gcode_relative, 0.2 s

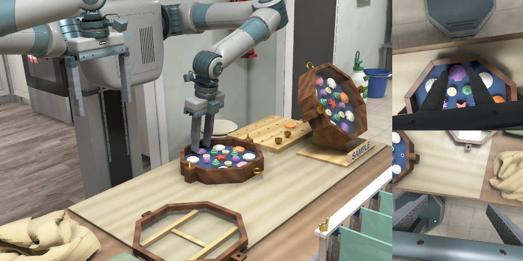R 463 -381 266, 0 0 -100, 0 -100 0, 128. L 472 -59 56, -17 0 -99, -2 100 1, 42. Base. Camera 1359 -962 566, -66 66 -34, 72 69 -5

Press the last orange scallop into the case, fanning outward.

T2 G91 G1 X3.3 Y25.5 Z22.0 A-0.4 B-1.5 C0.0 S42.3
